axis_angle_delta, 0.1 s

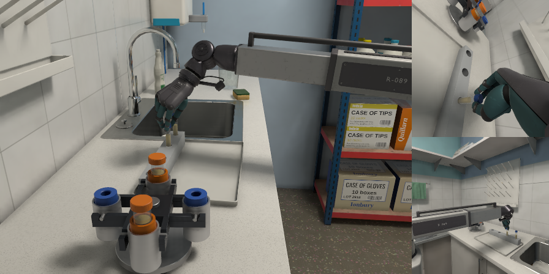R 823 -164 117, 29 -19 -94, 56 83 0, 14, tips 15 33 122, 24 62 123, 6 61 123, -8 30 73, -16 31 64. Base. Camera 691 819 465, 2 -93 -37, -100 -2 0

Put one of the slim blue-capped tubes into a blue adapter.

position: 0.0 0.0 0.2; gripper: 0.0; thumb: 0.1 1.3 -0.4; index: -0.1 -0.6 -0.1; middle: 0.0 -0.8 -0.3; ring: 0.0 -0.1 -0.4; little: 0.0 -0.1 -0.4
base: 0.0 0.0 0.0
